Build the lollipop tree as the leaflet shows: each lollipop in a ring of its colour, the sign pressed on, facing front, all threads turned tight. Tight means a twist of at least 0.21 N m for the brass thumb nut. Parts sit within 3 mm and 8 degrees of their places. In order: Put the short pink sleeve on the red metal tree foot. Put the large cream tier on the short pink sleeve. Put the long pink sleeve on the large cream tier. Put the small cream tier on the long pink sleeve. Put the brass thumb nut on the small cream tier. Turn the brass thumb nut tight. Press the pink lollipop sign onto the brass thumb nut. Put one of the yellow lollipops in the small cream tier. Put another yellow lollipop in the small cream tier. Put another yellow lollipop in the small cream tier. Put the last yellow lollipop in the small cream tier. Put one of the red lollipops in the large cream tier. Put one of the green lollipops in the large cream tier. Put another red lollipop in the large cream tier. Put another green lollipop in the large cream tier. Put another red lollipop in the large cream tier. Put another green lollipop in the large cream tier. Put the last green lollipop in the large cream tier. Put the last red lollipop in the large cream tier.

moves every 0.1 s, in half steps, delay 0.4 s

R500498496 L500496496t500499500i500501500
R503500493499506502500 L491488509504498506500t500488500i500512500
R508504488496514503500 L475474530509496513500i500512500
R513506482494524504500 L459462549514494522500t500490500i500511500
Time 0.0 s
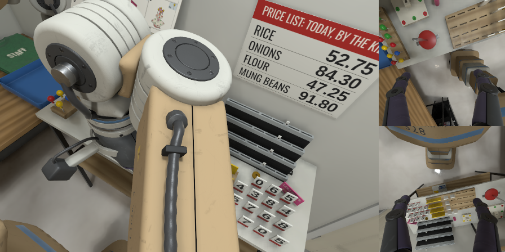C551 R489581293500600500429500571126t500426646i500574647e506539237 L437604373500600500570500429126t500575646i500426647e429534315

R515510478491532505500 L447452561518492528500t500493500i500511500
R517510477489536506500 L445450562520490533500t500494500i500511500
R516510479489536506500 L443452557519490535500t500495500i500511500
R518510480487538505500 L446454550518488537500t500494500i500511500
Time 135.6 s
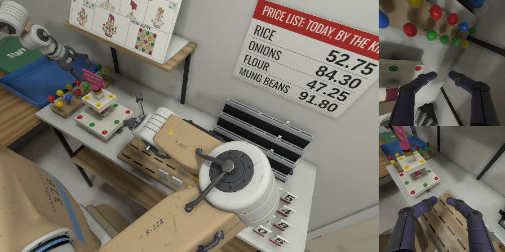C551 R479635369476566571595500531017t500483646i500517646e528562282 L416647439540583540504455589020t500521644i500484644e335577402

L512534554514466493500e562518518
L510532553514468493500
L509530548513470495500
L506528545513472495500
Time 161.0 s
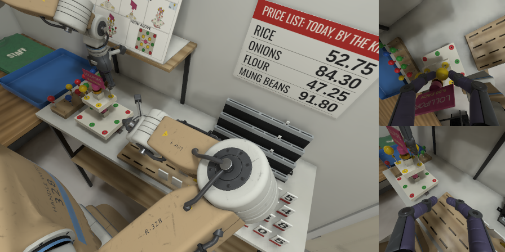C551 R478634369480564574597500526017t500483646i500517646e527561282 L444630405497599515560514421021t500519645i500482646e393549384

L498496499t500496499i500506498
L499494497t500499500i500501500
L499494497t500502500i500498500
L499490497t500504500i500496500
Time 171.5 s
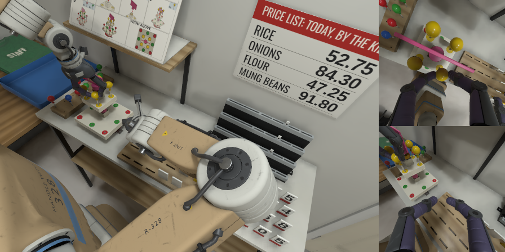C551 R478634369480564574597500526017t500483646i500517646e527561283 L436632392515598516599485498021t500520645i500482646e374548391

L497494496t500499500i500501500
L497492496t500502500i500498500
L497490496t500504500i500496500
L493478497501500498500t500505500i500496500
L484464497501498498500t500503500i500495500
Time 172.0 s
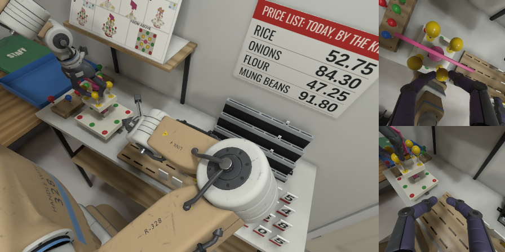C551 R478634369480564574597500526017t500483646i500517646e527561283 L436631392515598516599485498021t500520645i500482646e374548391

L460460506499496497500t500502500
L436466519499494497500
L416480534499492497500e412510505
L408498541501492498500i500499500e411520507
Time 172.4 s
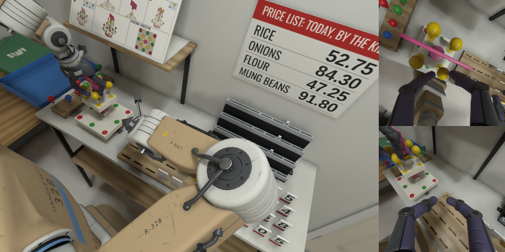C551 R478634369480564574597500526017t500483646i500517646e527561283 L435629391516597516599484498029t500524646i500478646e372547390

L412520543500492500500e419534513
L420540544499492502500
L439558546498490504500
L452570551498490504500
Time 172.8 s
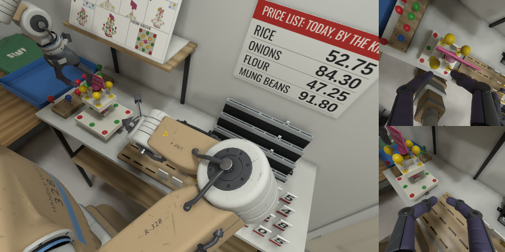C551 R478634369480564574597500526017t500483646i500517646e527561283 L424623396518597516598482502034t500526646i500475646e358547391

L465576556497490505500
L474576561497490505500
L478574562499488506500e513536524
L478574562499488506500e514534522
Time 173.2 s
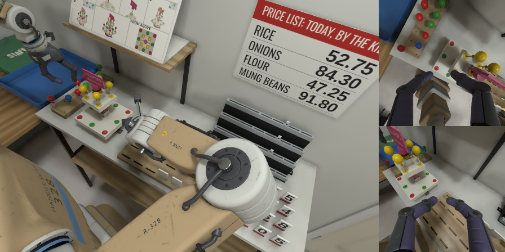C551 R478634369480564574597500526017t500483646i500517646e527561283 L408631405517597516598482508034t500526646i500474646e343555394

L479572559500490504500e516538523
L484566554498492504500e515548525
L490554540499494502500
L495538524501494503500
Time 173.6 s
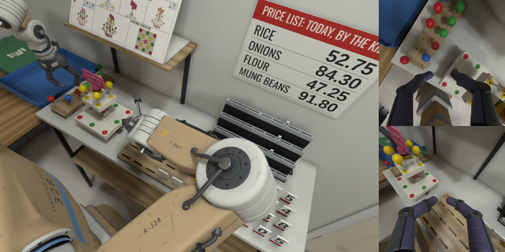C551 R478634369480564574597500526017t500483646i500517646e527561283 L401647418512598514598486516035t500526646i500474646e342565400

L499522511502496501500e511522510
L503510504e507520508
L502504501e502514505
hold
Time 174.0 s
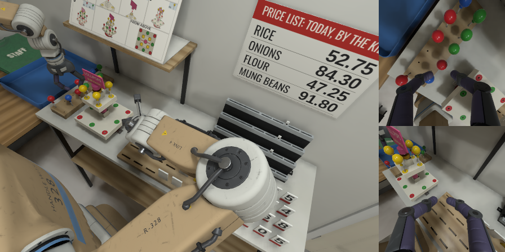C551 R478634369480564574597500526017t500483646i500517646e527561283 L398661430508599513597489522035t500526646i500474646e344574404

hold
hold
hold
hold
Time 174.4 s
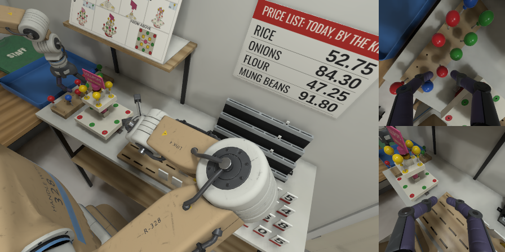C551 R478634369480564574597500526017t500483646i500517646e527561282 L398665432507599513597490524035t500526646i500474646e345577405

hold
L502496496
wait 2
L500496496
hold
L499498497t500496500i500505500
L501508498
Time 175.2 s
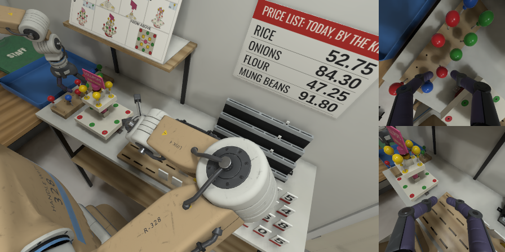C551 R478634369480564574597500526017t500483646i500517646e527561283 L398665432507599514597490524035t500526646i500474646e345577405

L501516498t500496500
L501514498t500496500i500505500
L501504498t500496500i500505500
Lt500501500
Lt500499500i500503499
Lt500494498i500508497
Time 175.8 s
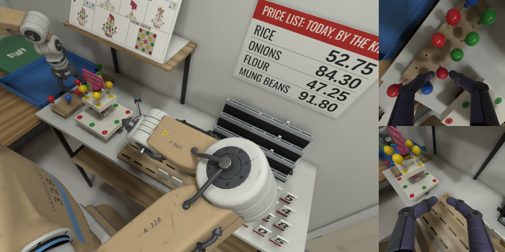C551 R478634369480564574597500526017t500483646i500517646e527561283 L398667432507599514597490524026t500522646i500479646e346578406

Lt500490497i500511496
L500494496i500511496
L500482496t500491497i500512496
L501470498
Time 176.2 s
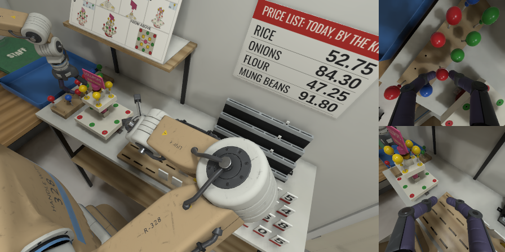C551 R478634369480564574597500526017t500483646i500517646e527561283 L398668432507599514597490524023t500522646i500481647e346579406

L504464497
L509464500504498500500
L538466509511496496500
L570470519519496493500
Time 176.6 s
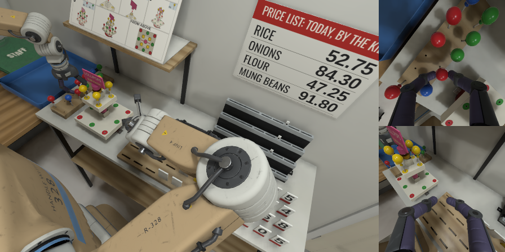C551 R478634369480564574597500526017t500483646i500517646e527561283 L398667432507599514597490524021t500520646i500482646e346578406

L595472529524494491500
L604476533525494489500
L606476534526494488500
L606478532527494488500e592490496
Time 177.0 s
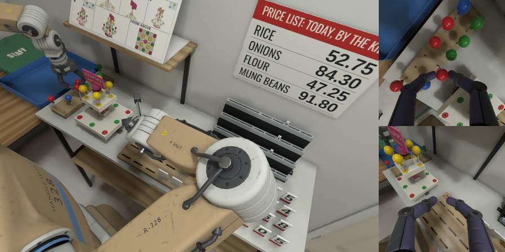C551 R478634369480564574597500526017t500483646i500517646e527561283 L401661433508598517596488525021t500519646i500482646e347575405

L605478520528492491500
L600480507528492493500
L594484493523492493500
L584488486518492495500
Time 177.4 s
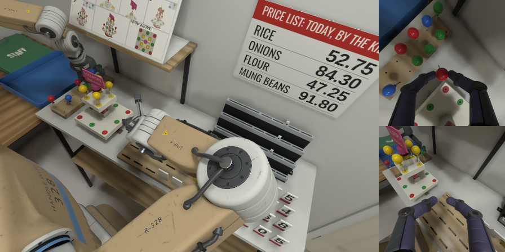C551 R478634369480564574597500526017t500483646i500517646e527561283 L421656440514593533594477526021t500519646i500482646e362573406

L579490477515490496500
L577492467512486497500
L576496456507482499500
L571498447501480498500
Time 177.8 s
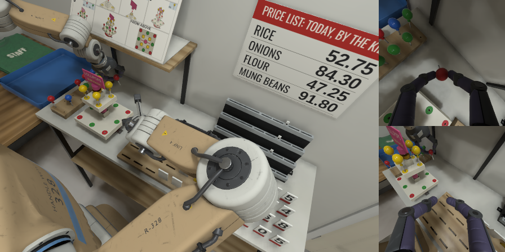C551 R478634369480564574597500526017t500483646i500517646e527561283 L442653443516585550591468526021t500519646i500482646e382572403

L553498443494478495500
L531498444486478491500e546502464
L511496448478478490500e523486475
L498494453474478490500e505476485
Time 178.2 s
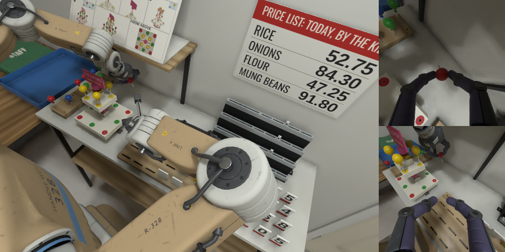C551 R478634369480564574597500526017t500483646i500517646e527561283 L458652437512581557588464532021t500519646i500482646e401574396

L490492456469478490500e495472491
L487490457468476492500
L484488459469476495500
L480490458471476495500e489492506
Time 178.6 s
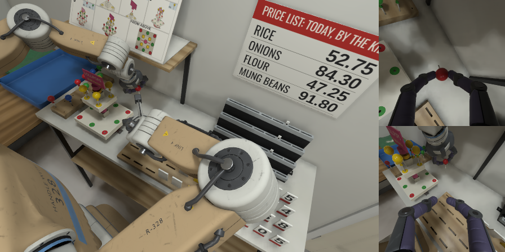C551 R479634369480564574597500526017t500483646i500517646e527561283 L466652426508585551579464549021t500519646i500482646e411574388

L471494462474478499500e490486502
L468496465476478504500e497490496
L472498474481480507500e505496494
L479502484488486508500e513502491
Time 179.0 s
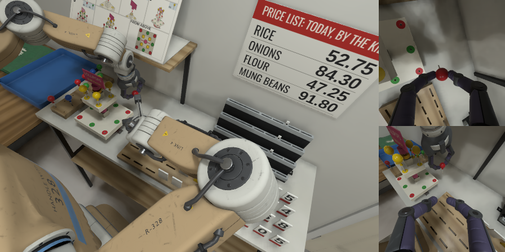C551 R479634369480564574597500526017t500483646i500517646e527561283 L465651416506594533568472568021t500519646i500482646e409569387

L486502491493492506500
L492502494496496505500
L495498496498498504500
L496498498
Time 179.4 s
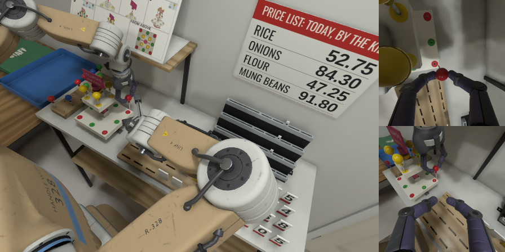C551 R478634369480564574597500526017t500483646i500517646e527561282 L459650409500598518556485581021t500519646i500482646e407567387

hold
hold
hold
hold
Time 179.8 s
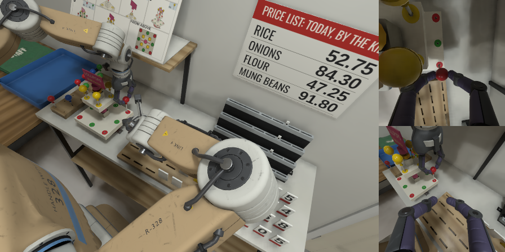C551 R479634369480564574597500526017t500483646i500517646e527561282 L458651408496599514553490584021t500519646i500482646e409567386

L494498499
L494500499
hold
hold
hold
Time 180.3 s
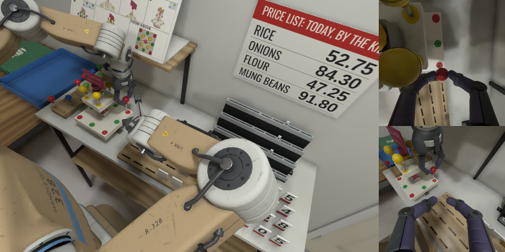C551 R479634369480564574597500526017t500483646i500517646e527561282 L457651409496599514553490584021t500519646i500482646e409567386

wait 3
L497498496502500496500
L497500496506500492500
L498502495509500491500
L497504496505500494500
L499504497
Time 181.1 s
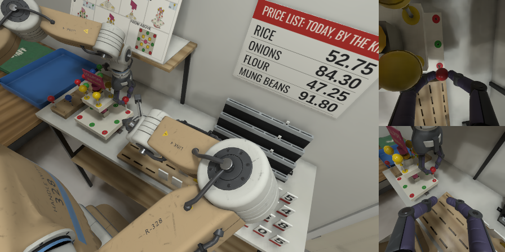C551 R479634369480564574597500526017t500483646i500517646e527561282 L457651409496599515553490584021t500519646i500482646e409567387

hold
L498502499
L496502498
L496504498
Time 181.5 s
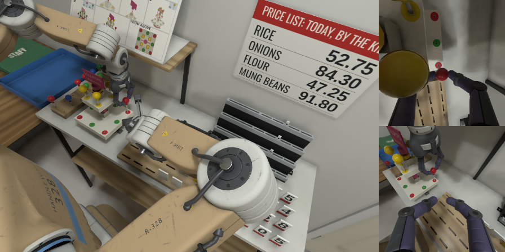C551 R478634369480564574597500526017t500483646i500517646e527561282 L457652408501598519553484583021t500519646i500482646e405567389

L497506496
L497508496
L498508499
L498508499
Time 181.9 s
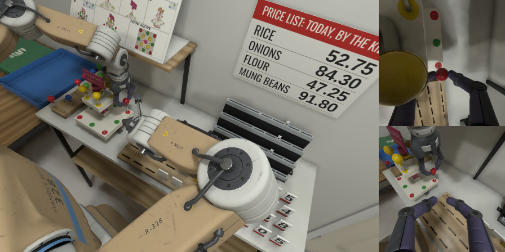C551 R479634369480564574597500526017t500483646i500517646e527561283 L457653408501598518553484583021t500519646i500482646e405567389

L498508499
L497506496
hold
hold
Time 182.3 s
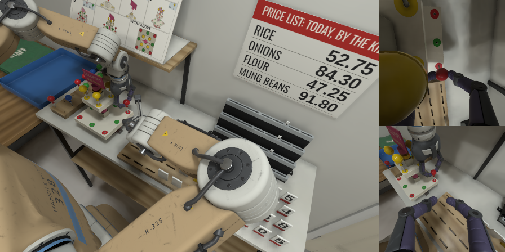C551 R478634369480564574597500526017t500483646i500517646e527561283 L457656408501598518553484583021t500519646i500482646e406568390

hold
Lt500495498i500506498
L498496499t500499500i500501500
L498494499t500502500i500498500
L497490496500498500500t500504500i500496500
L498474495503496499500t500506500i500494500
L500458496507494499500i500494500
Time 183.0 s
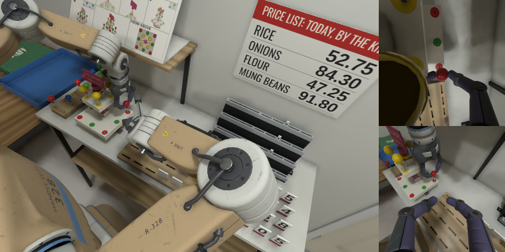C551 R478634369480564574597500526017t500483646i500517646e527561282 L457657408501598518553484583021t500520646i500482646e406569390

L503454504515490496500i500496500
L506462511519488493500
L505472522521486492500
L504482530524484491500
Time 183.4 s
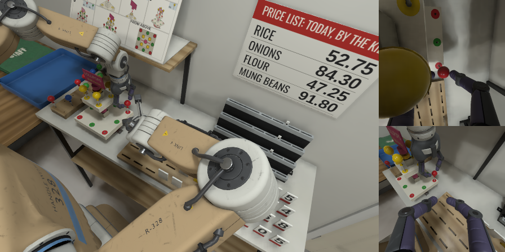C551 R479634369480564574597500526017t500483646i500517646e527561283 L457654408501598520551483584031t500525646i500477647e406568390

L504492539527482490500
L505500546527482488500
L505510560528480487500
L504516568529478485500
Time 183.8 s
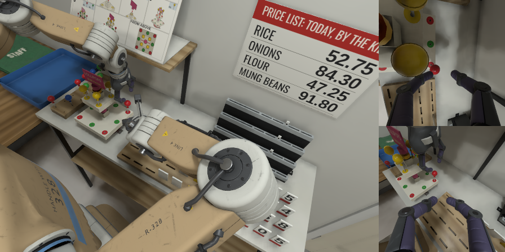C551 R478634369480564574597500526017t500483646i500517646e527561283 L459647412503595532542469585036t500527646i500474647e406564387

L494514574527478484500
L480510577523480484500
L458506571515484483500
L442504559507488481500e443500542
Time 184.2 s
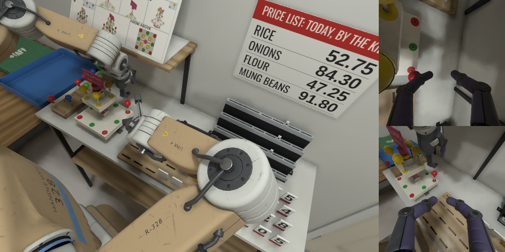C551 R479634369480564574597500526017t500483646i500517646e527561283 L461648423505586550527450583036t500527646i500474647e408566387

L428502550499490482500
L426502541494490484500
L428504531492490488500e417516545
L426506525490490489500e415518540
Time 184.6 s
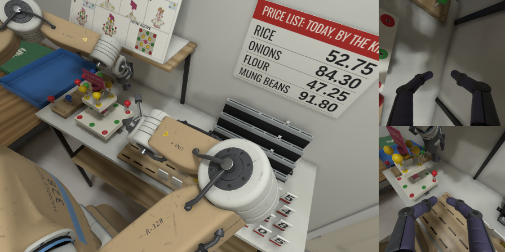C551 R479634369480564574597500526017t500483646i500517646e527561283 L456650439507578562510438578036t500527646i500474647e406570391

L417512517487488490500e412514532
L406516507482486492500e410508522
L399524490479482493500
L399530475478480494500
